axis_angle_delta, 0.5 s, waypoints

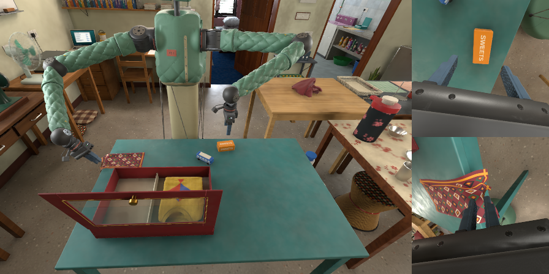R 723 -438 19, 0 57 -82, -2 -82 -57, 15. L 624 285 161, 0 0 -100, -100 0 0, 80. Base. Camera 1502 96 813, -77 6 -63, 5 100 3

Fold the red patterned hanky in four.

right position: 0.0 -1.6 2.2; rotation: 0.98 -0.11 0.18 2.8; gripper: 1.7
left position: 0.0 0.0 0.0; rotation: -0.99 -0.11 0.02 0.1
base: 0.0 0.0 0.0
